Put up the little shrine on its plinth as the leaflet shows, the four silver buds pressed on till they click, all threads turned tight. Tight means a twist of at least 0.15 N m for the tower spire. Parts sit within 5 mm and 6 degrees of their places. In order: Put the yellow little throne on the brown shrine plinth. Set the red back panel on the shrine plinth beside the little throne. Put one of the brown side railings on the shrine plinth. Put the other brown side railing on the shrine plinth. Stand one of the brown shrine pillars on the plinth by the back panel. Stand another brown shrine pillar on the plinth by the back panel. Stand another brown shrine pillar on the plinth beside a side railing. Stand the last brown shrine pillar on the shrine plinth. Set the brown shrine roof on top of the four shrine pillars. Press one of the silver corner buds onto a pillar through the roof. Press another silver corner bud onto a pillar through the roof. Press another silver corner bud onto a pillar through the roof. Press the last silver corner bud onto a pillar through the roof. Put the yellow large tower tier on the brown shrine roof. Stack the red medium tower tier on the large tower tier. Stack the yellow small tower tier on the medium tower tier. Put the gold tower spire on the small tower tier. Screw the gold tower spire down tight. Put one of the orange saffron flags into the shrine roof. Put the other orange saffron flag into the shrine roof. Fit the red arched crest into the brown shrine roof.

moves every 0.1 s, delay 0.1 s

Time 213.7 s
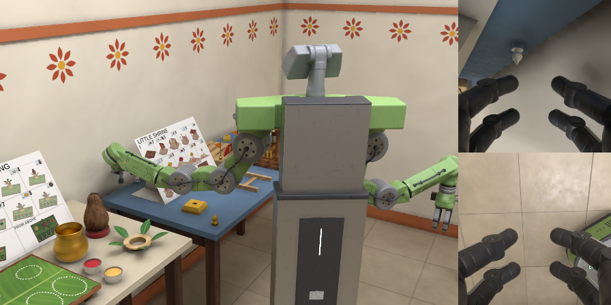C520 R711728669500600500449500414030t519477647i518523647m482523646r482477646e640684646 L388698738499558582400500499030t519523647i518477646m482477646r482522646e460675659

L510520519500512500500
L506510510
L503502503500502501500
hold
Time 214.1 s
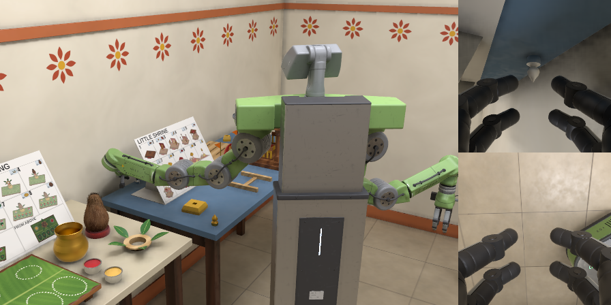C520 R710728669500600500449500414030t519477647i518523647m482523646r482477646e640684646 L392705745510558581401500512030t519523647i518477646m482477646r482522646e457672664

hold
hold
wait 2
L501498499
hold
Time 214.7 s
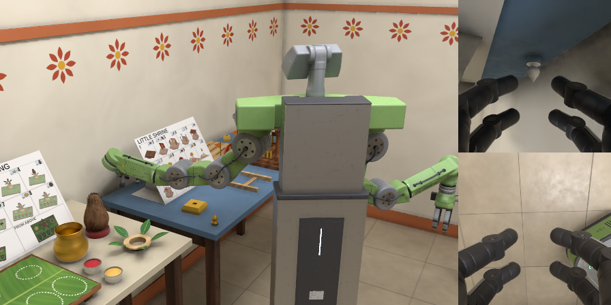C520 R711728669500600500449500414030t519477647i518523647m482523646r482477646e640684646 L392705745510558581401500513030t519523647i518477646m482477646r482522646e457672664

hold
hold
L503505509501500499500
L505511519
L505515524
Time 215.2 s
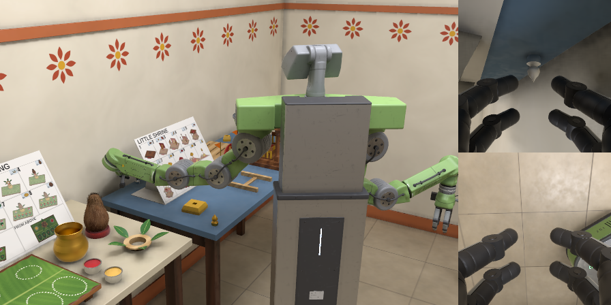C520 R711728669500600500449500414030t519477647i518523647m482523646r482477646e640684646 L393706746511557581401500513030t519523647i518477646m482477646r482522646e457672664

L504516524
L503513519
L503508513
L502503506
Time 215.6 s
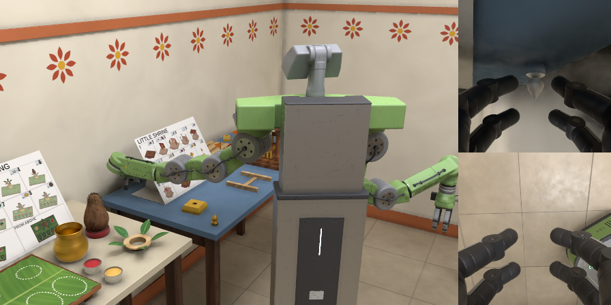C520 R711728669500600500449500414030t519477647i518523647m482523646r482477646e640684646 L394713757511557581401501513030t519523647i518477646m482477646r482522646e455669670

L501500501
hold
hold
Lt500493499i500505500m500505500r500495500
Lt500488499i500511500m500511500r500489500
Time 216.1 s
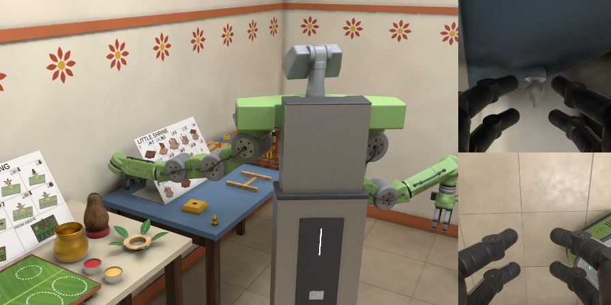C520 R711728669500600500449500414030t519477647i518523647m482523646r482477646e640684646 L394714758511557581401500513030t519523647i518477646m482477646r482522646e455668671

Lt500492500i500511500m500511500r500489500
Lt500494498i500510497m500510497r500490497
Lt500492496i500511495m500511495r500489495
Lt500489496i500513495m500511495r500488495
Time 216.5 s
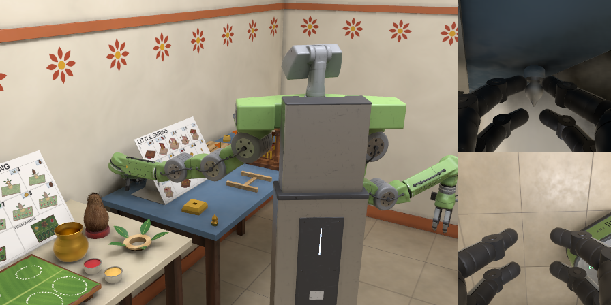C520 R711728669500600500449500414030t519477647i518523647m482523646r482477646e640684646 L394714758511557581401500513013t519514647i518485647m482488646r482512646e455668671

Lt500488496i500513495m500509496
Li500515494m500508497r500492497
L500496494t500488495i500517493m500509496r500491496
L499489485t500489496i500516494m500508497r500492497
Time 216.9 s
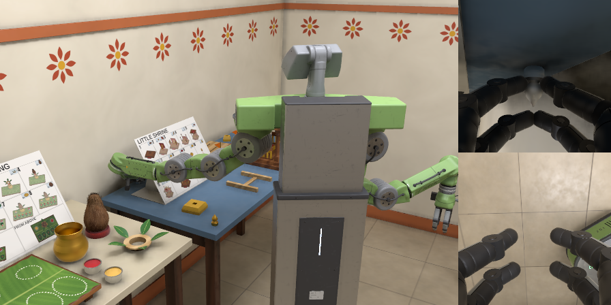C520 R711728669500600500449500414030t519477647i518523647m482523646r482477646e640684646 L394714758511557581401500513010t519512646i518486646m482494643r482506643e455668671

L498483478t500490496i500515494m500507497r500493497
L497481475
L497481474t500489495i500517493m500509496r500491496
L496480474500500500500t500488494i500518492m500510495r500490495
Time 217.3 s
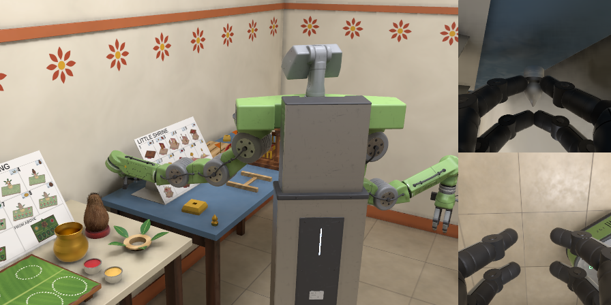C520 R711728669500600500449500414030t519477647i518523647m482523646r482477646e640684646 L393709750510557581401500512010t519512646i518486646m482494643r482506644e457672666

L494475475t500487494i500520492m500511495r500489495
L490469476500499500500t500486494i500521491m500512494r500488494
L487464479t500485493i500523490m500514493r500486493
L487459485500499500500t500488495i500519492m500510495r500490495
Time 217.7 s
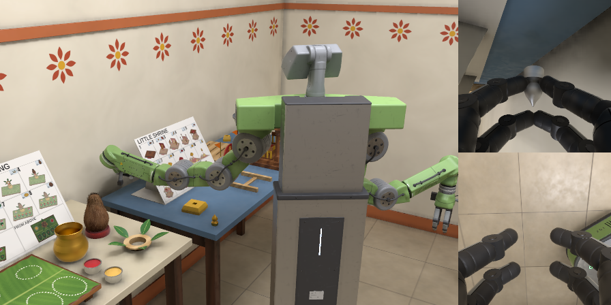C520 R711728669500600500449500414030t519477647i518523647m482523646r482477646e640684646 L390698739509557581401500511009t519511646i518486646m482494643r482505644e456671661

L489457491500498500500t500490496i500516494m500508497r500493497
L491456495t500495498i500509497m500501500r500499500
L494455498500499500500
L496454499500498500500i500508497r500499500
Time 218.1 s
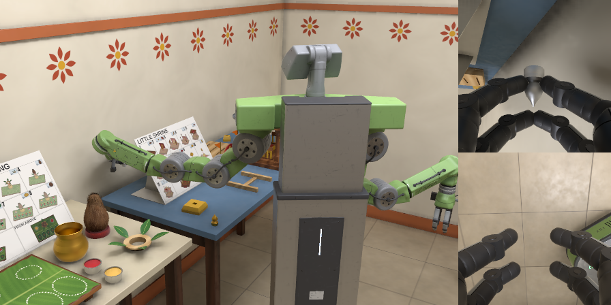C520 R711728669500600500449500414030t519477647i518523647m482523646r482477646e640684646 L385681735507557582400500509010t519512646i518486647m482494644r482506644e452661660

L498455499500498500500m500501499r500499499
L500454500500498500500
L503455502i500508497r500499499
L506455503500499500500
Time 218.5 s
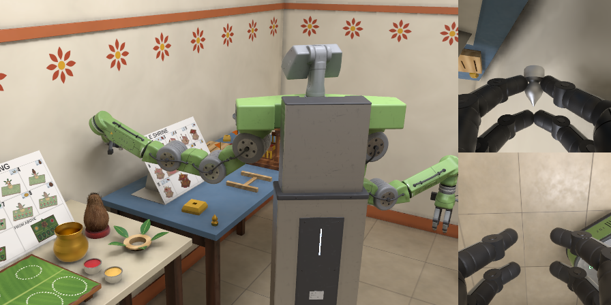C520 R711728669500600500449500414030t519477647i518523647m482523646r482477646e640684646 L383661735505557582400500506011t519512646i518486647m482493644r482507644e449650660

L509455504500498500500
L512456506500498500500i500509496m500502499r500498499
L519455508501498501500t500493497
L529454511500498500500
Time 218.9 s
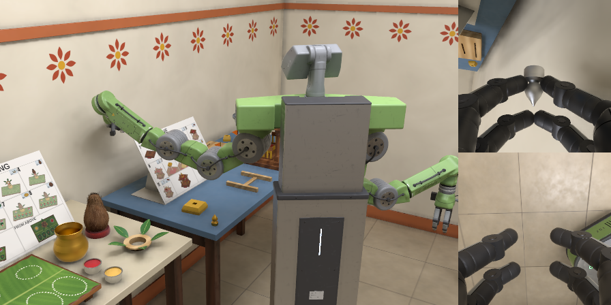C520 R711728669500600500449500414030t519477647i518523647m482523646r482477646e640684646 L387642738503558582400501503011t519512646i518486647m482493644r482507644e450640662

L540458515500498500500i500510497m500503499r500497499
L548467519500498500500t500491496i500513495m500505498r500495497
L554478521500498500500t500490496i500515494m500508497r500492497
L557487522500498500500t500488495i500518493m500510496r500490496
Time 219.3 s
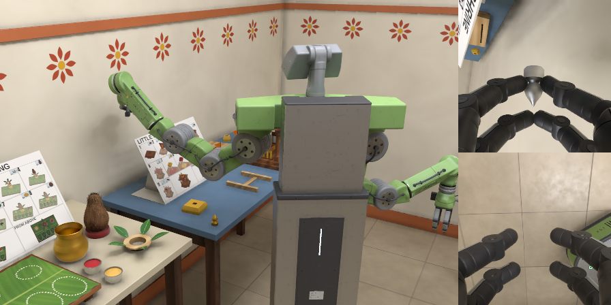C520 R711728669500600500449500414030t519477647i518523647m482523646r482477646e640684646 L402625744499557582400500499010t519512646i518485646m482493644r482506644e457637667

L557494522500498499500t500487494i500520491m500512494r500488494
L558498523500498499500t499486493i500521490m500513493r500487493
L557501524500499500500
L557503525500499500500i500520491m500512494r500488494
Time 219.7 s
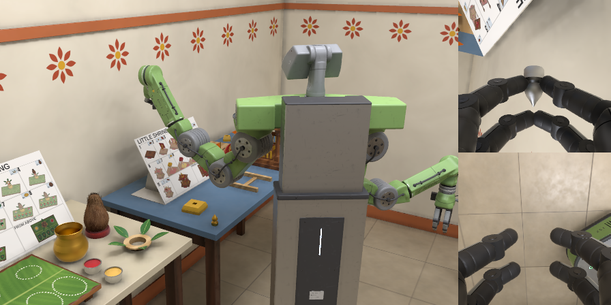C520 R711728669500600500449500414030t519477647i518523647m482523646r482477646e639684646 L427622755496557582400500495009t519511646i518486646m482494643r482505643e470644674

L556504525500498500500
L556505525500498500500t500491496i500514494m500506497r500494497
L556505526499498499500t501495498i500509497m500501500r500499500
L555506527499498499500
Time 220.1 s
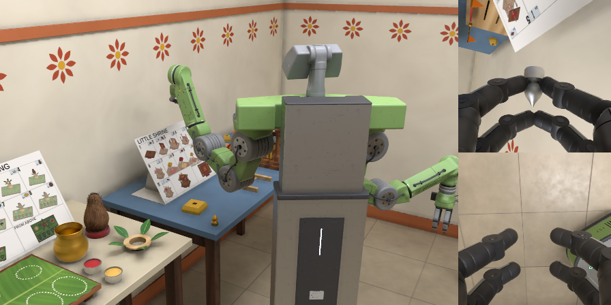C520 R711728669500600500449500414030t519477647i518523647m482523646r482477646e639684646 L451624767493557582400499491009t518511646i518486646m482494643r482505643e484651681

L554506527500498500500t500493497m500502499r500498499
L554506527500498500500i500510496
L554506527500498500500
L555506527501498500500
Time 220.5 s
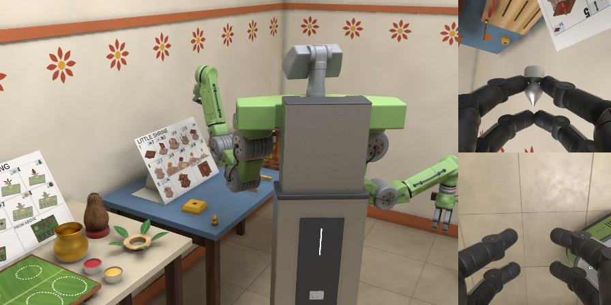C520 R711729669500600500449500414030t519477647i518523647m482523646r482477646e639684646 L475627779490558581401500488010t518512646i518486647m482493644r482506644e498654688

L554506527501498500500
L554507526500498500500
L555508525500498500500t500492497i500512495m500504498r500495498
L556507524501498500500t500490496i500514494m500507497r500493497
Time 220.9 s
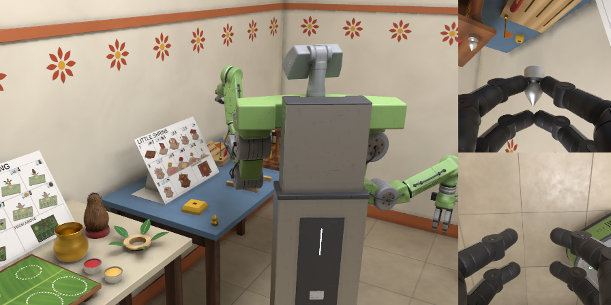C520 R711729669500600500449500414030t519477647i518523647m482523646r482477646e639684646 L498630792487558581401500484010t518512646i518486646m482493644r482506644e513655695

L556508523501497500500t500489495i500516493m500509496r500491496
L556508521t500487494i500518492m500511495r500489495
L557509518500498499500t500486494i500520491m500512494r500488494
L558510515500497499500t500485493i500522490m500514493r500486493
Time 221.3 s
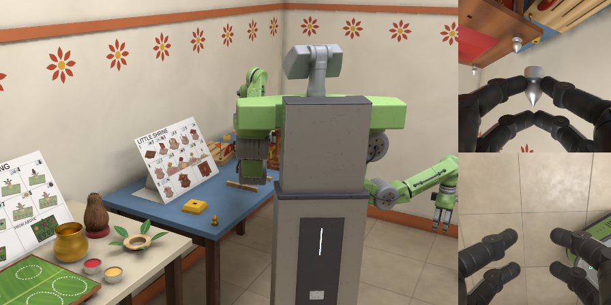C520 R711729669500600500449500414030t519477647i518523647m482523646r482477646e639684646 L523634803484558580402500481009t518512646i518486646m482494643r482506644e528653700

L558513510
L557516505501498500500r500487493
L549522500t500486494i500521491m500513494
L537530497t500491496i500514494m500506497r500494497
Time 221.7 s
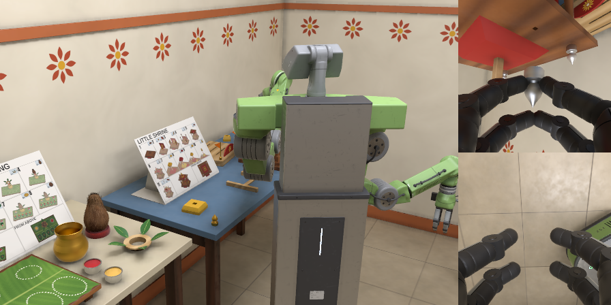C520 R711729669500600500449500414030t519477647i518523647m482523646r482477646e639684646 L549640809481558579403500477009t518511646i518486646m482494643r482505643e542651701

L522532497t500495498i500508497m500501500r500499500
L508528497
L501518498
Lr500498499
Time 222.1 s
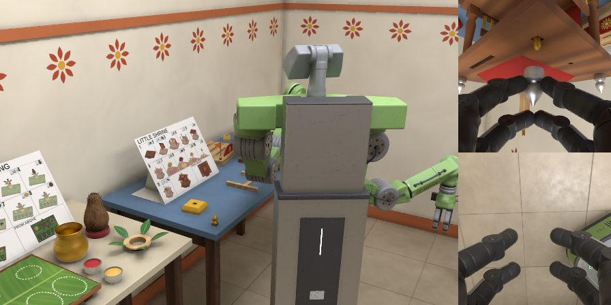C520 R711729669500600500449500414030t519477647i518523647m482523646r482477646e639684646 L560653808481558579403500476010t518512646i518486646m482493644r482507644e547658698

L499500499
hold
hold
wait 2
L498499498
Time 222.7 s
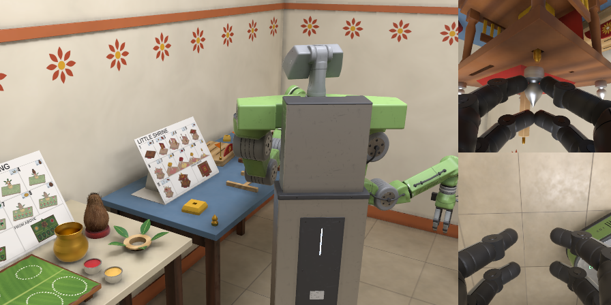C520 R711729669500600500449500414030t519477647i518523647m482523646r482477646e639684646 L560655808481558580403500477010t518512646i518486646m482493644r482507644e547660698

hold
L498499499
hold
hold
L498502499498499499500
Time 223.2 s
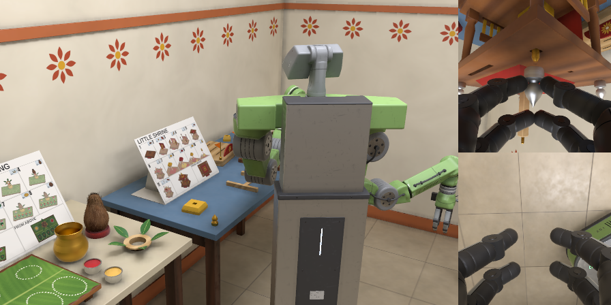C520 R711729669500600500449500414030t519477647i518523647m482523646r482477646e639684646 L560655808481558580403500477010t518512646i518486646m482493644r482507644e547660698

L497505499497499498500
L497505499
L498504499
L499503499
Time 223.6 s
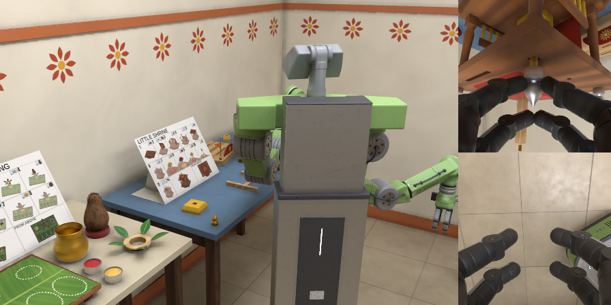C520 R711729669500600500449500414030t519477647i518523647m482523646r482477646e639684646 L559657808481560578403501476010t518512646i518486646m482493644r482507644e546659698

L499503499
hold
hold
hold
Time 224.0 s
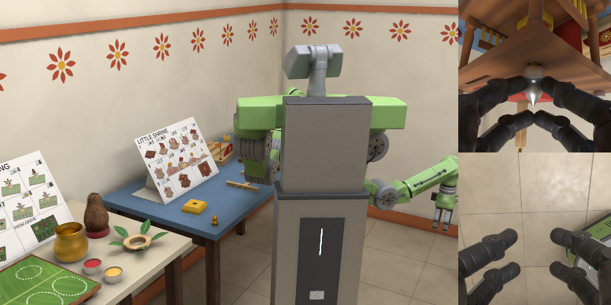C520 R711729669500600500449500414030t519477647i518523647m482523646r482477646e639684646 L559658808481560578403501476010t518512646i518486646m482493644r482507644e546660698

L499501499
L499504499i499509497
L499507499i499509497
L499509499i499509497
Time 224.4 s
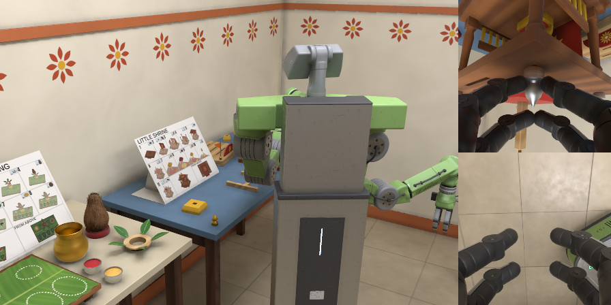C520 R711729669500600500449500414030t519477647i518523647m482523646r482477646e639684646 L559659808481560578403501476010t518512646i518486646m482493644r482507644e546661698

L499513500499500500500t501493497i499511496m500504498r500496498
L499516500t501494498i498509497m500502499r500497499
Lt501495498i498508497m500501499r500499499
Lm500501500
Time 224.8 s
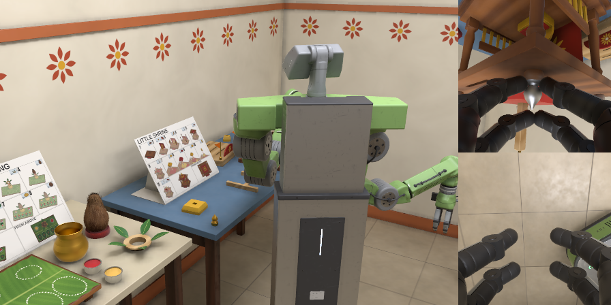C520 R711729668500600500449500414030t519477647i518523647m482523646r482477646e639684646 L559660807482559578403502476010t518511646i518485646m482493644r482507644e546662697

L498508502
L499502502
L499498502
L499495501
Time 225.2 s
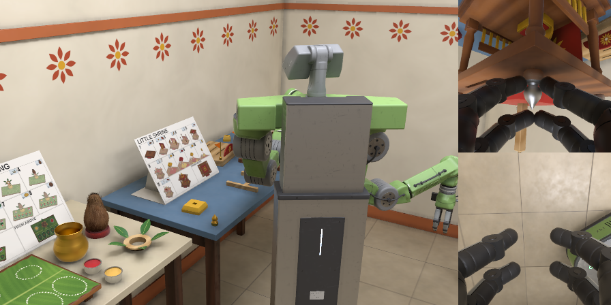C520 R711729669500600500449500414030t519477647i518523647m482523646r482477646e639684646 L559659808481560578403502476010t518512646i518485646m482493644r482507644e546661697

hold
L498496499
Lt500494498i500509497m500503499r500497499
Lt499492497i500511496m500505498r500495498
Lt499491497i501512496m500506498r500494498
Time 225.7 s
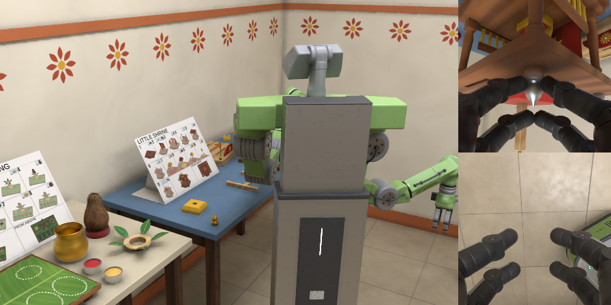C520 R711729669500600500449500414030t519477647i518523647m482523646r482477646e639684646 L559659808481561577403501476009t519511646i518486646m482494644r482507644e546660698

Lt500493497i500510496m500505498r500495498
L500499498t500498499i500503499m500501499r500499499
L499500498t500501500i500499500m500499500r500501500
L499500499t500502500m500498500r500502500
Lt500502500i500498500m500498500r500502500
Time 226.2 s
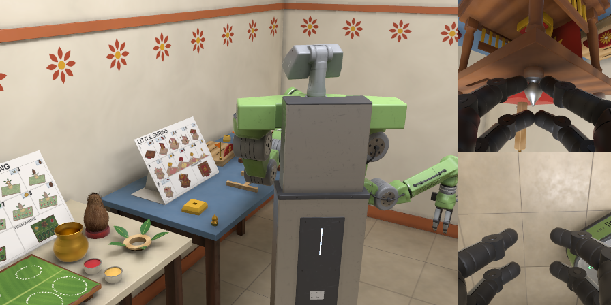C520 R711729669500600500449500414030t519477647i518523647m482523646r482477646e639684646 L559659808481560578403501476011t519512646i518485646m482493644r482507644e546660698

Lt500503500i500498500m500497500r500503500
Lt500506500i500494500m500492501r500507501
Lt500509500i500491500m500488502r500511502
L499499498t500507500i500494500m500489502r500511502
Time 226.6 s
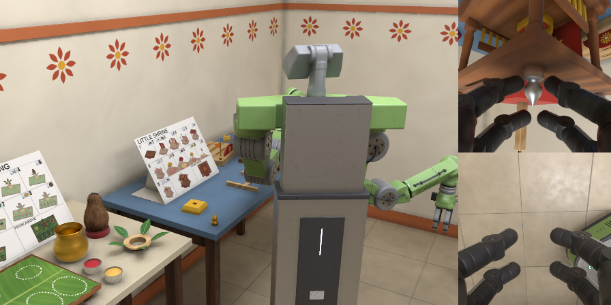C520 R711729669500600500449500414030t519477647i518523647m482523646r482477646e639684646 L559659808481560578403501476020t519517646i518481646m482488645r482512644e546660698

L500493495i500498500m500492501
L501485492r500505501
L501480490
L501480489
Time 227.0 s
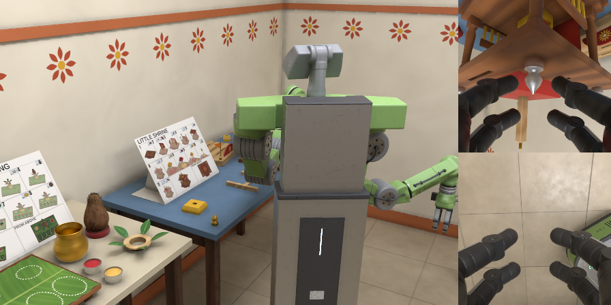C520 R711729669500600500449500414030t519477647i518523647m482523646r482477646e639684646 L560655806481560578403501476030t519523646i518477647m482478646r482522646e546659698

L501487493
hold
L499499499
hold
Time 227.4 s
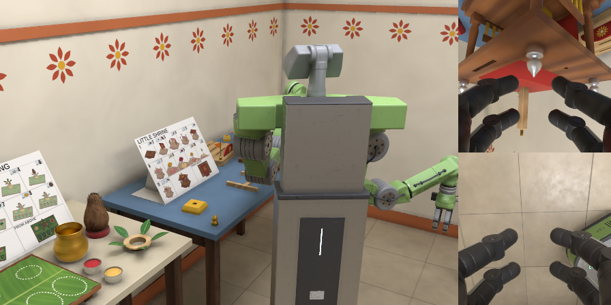C520 R711729669500600500449500414030t519477647i518523647m482523646r482477646e639684646 L560651804481560577403501476030t519523646i518477647m482478646r482522646e547657697

hold
R499497499 L499497499
R499493499e500494500 L499493499e501497503
R499488499e500489500 L499488499e501491502
R499484499e500485500 L499484499e500485501
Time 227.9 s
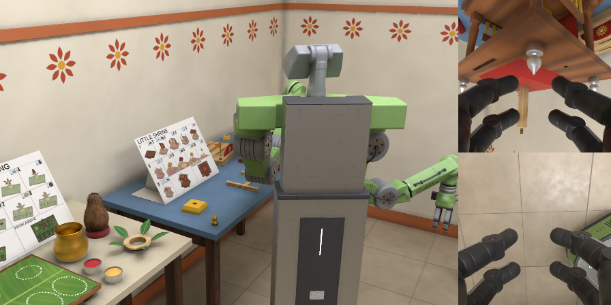C520 R711727669500600500449500414030t519477647i518523647m482523646r482477646e639683646 L560649804481560577403501476030t519523646i518477647m482478646r482522646e547656698

R499480499e501482500 L499480498e500481501
R499477499e501479501 L499477498e501479501
R500475499e501478501 L499476499e500477501
R499475500e501477501 L499476499e500476501
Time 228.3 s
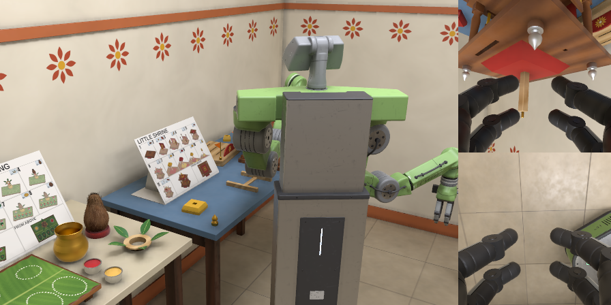C520 R711719669500600500449500414030t519477647i518523647m482523646r482477646e639675646 L560641804481560578403501476030t519523646i518477646m482478646r482522646e548649698

R499476500e500477500 L498476499e500477501
R499478499e500478500 L499477499e500478501
R499479499e500479500 L499478499e500479500
R499478499e501479500 L499478499e500478500
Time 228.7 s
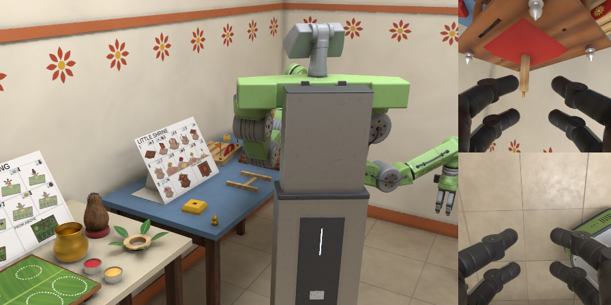C520 R711709669500600500449500414030t519477647i518523647m482523646r482477646e640665646 L560631804481560577403501476030t519523646i518477646m482478646r482522646e548639698

R499478499e501479500 L499478499e500478500
R499479499e501480500 L499479499e500479500
R499479499e501480500 L499478499e500480501
R499479499e501480500 L499479498e500480501
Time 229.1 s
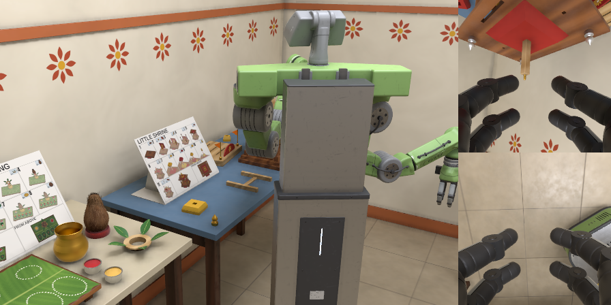C520 R711700669500600500449500414030t519477647i518523647m482523646r482477646e640655646 L560621804481560578403501476030t519523646i518477647m482478646r482522646e548629698

R499480499e501480500 L499480498e500480500
R499480499e501480500 L499481499e500481500
R499479499e501480500 L498480499e500480501
R499479499e501481500 L498479499e500480501
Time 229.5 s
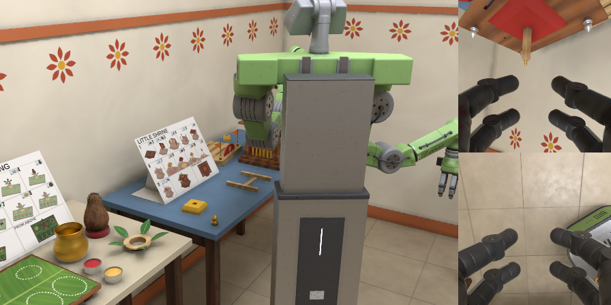C520 R711691669500600500449500414030t519477647i518523647m482523646r482477646e639647646 L560613804481560577403501476030t519523646i518477646m482478646r482522646e548621698

R499481499e501482500 L499480499e500481500
R499482499e501482500 L499482499e500482500
R500481499e501481500 L499481498e500481500
R500479499e501480500 L499480498e500480500
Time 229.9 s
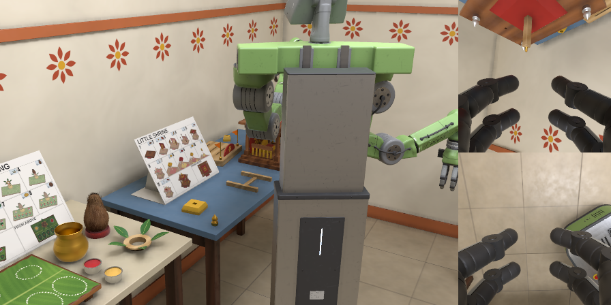C520 R711683669500600500449500414030t519477647i518523647m482523646r482477646e639638646 L560605804481560578403501476030t519523646i518477646m482478646r482522646e548612698

R499480499e500481500 L499480499e500480501
R499481499e500482500 L499481499e500482501
R499481499e501482500 L498481499e500482501
R499481499e501482500 L499481499e500481500
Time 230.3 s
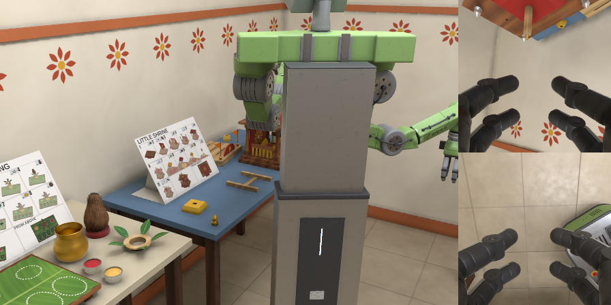C520 R711674669500600500449500414030t519477647i518523647m482523646r482477646e640630646 L560596804481560577403501476030t519523646i518477646m482478646r482522646e548604698

R499481499e500482500 L499481498e500481500
R499481499e500482500 L499481498e500482500
R499483499e500483500 L499483498e500483500
R499486499e500485500 L498486499e499485499
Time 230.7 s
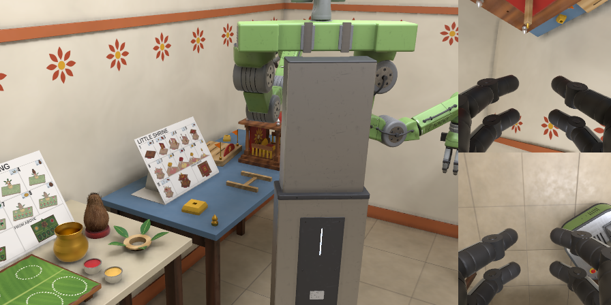C520 R711666669500600500449500414030t519477647i518523647m482523646r482477646e639622646 L560588804481560578403501476030t519523646i518477646m482478646r482522646e548596698

R499491499e500489500 L498491499e499489499
Re500495500 L499496499e500495500
R499498499 Le501499500
hold
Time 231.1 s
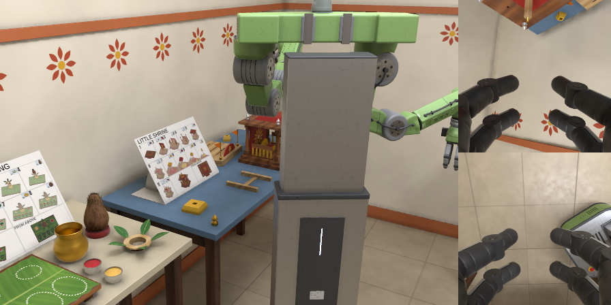C520 R711663669500600500449500414030t519477647i518523647m482523646r482477646e639617646 L560585804481560577403501476030t519523646i518477647m482478646r482522646e547591697

hold
hold
B501499502
B506495508
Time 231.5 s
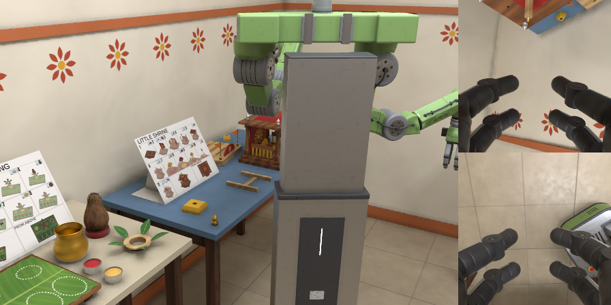C520 R711662669500600500449500414030t519477647i518523647m482523646r482477646e639617646 L560584804481560578403501476030t519523646i518477646m482478646r482522646e547591697

R499499500 B513488517
B520482527
B527476537
B534471545
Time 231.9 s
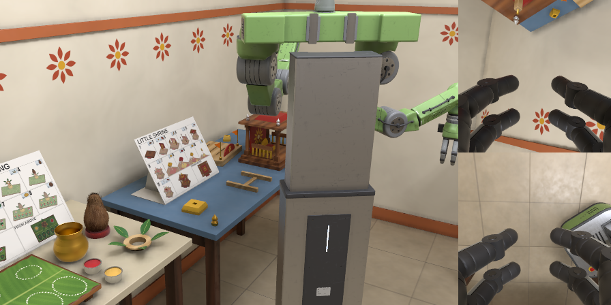C520 R712662683500600500454500411030t519477647i518523647m482523646r482477646e642617654 L554584809477560576405502470030t519523646i518477646m482478646r482522646e548591702

B539467552
B544464558
B547461563
B550459567
